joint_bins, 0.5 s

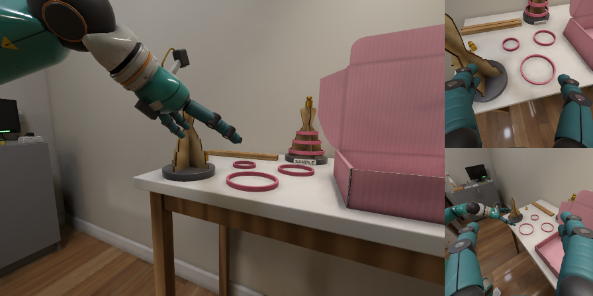R joints 2 91 90 144 -67 56 -56, 336 -187 371, 70 65 -29, 67 -74 -6, 126, tips 0 -75 146, 12 74 147, -12 74 147. L joints 73 65 -33 137 -137 72 -44, 536 98 113, 71 -41 -57, -54 -84 -7, 126, tips 0 74 145, 12 -72 147, -12 -73 146. Torso joints 352. Base. Head 8 8. Camera 183 13 133, 98 14 -14, 14 -99 0

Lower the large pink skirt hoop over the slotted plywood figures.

128 128 128 128 128 128 128 255 128 128 128 128 128 128 128 128 128 133 94 98 80 125 75 74 255 128 128 128 128 128 128 128 128 128 128 128 128 128 128 128
